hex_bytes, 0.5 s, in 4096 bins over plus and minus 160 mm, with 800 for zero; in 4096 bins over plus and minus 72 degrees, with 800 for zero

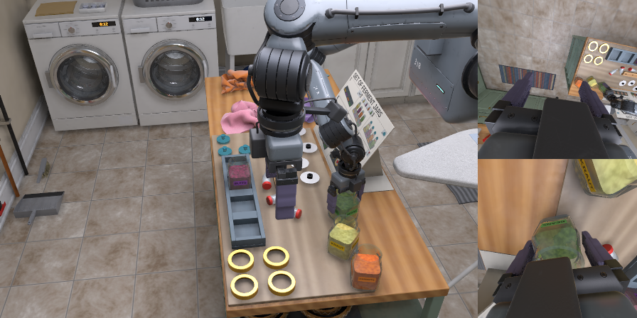R 306 1043 1171, 0 100 0, -87 0 -49, 94. L 51 515 612, 0 100 0, -10 0 100, 94. Base. Camera 1121, -2 59 81, 100 3 0

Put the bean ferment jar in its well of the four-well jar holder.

80080080080080080040C800800800800800800000800800800
